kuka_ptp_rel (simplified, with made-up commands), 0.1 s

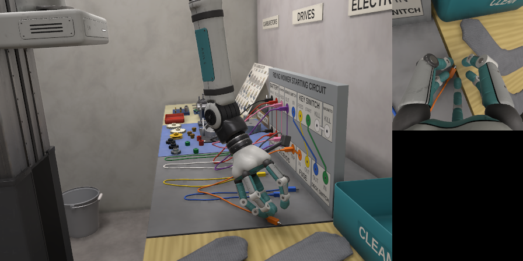R joints 17 79 95 40 -33 102, 575 -247 44, 38 -48 -79, -90 -39 -20, 38, tips 0 -27 147, 26 -8 147, 15 22 147, -16 22 147, -26 -8 147. Torso joints 946. Base. Camera 375 -941 416, 4 97 -25, 100 -6 -6

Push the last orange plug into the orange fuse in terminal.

PTP_REL {A1 -0.18, A2 0.91, A3 -0.68, A4 0.39, A5 -0.59, A6 -0.32}
GRIP(38.2)
